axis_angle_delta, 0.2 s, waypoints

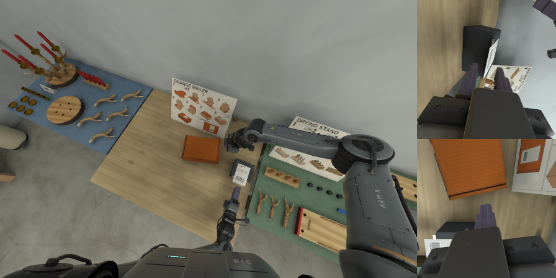R 476 -86 156, 15 26 -96, 99 -9 13, 0. L 242 -156 85, 91 -32 -26, 25 -9 97, 34. Base. Camera 216 3 920, 36 2 -93, 6 -100 0

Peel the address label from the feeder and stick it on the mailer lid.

right position: 0.0 0.0 0.0
left position: 0.0 0.0 0.0; rotation: 0.79 0.46 -0.41 0.1
base: 0.0 0.0 0.0
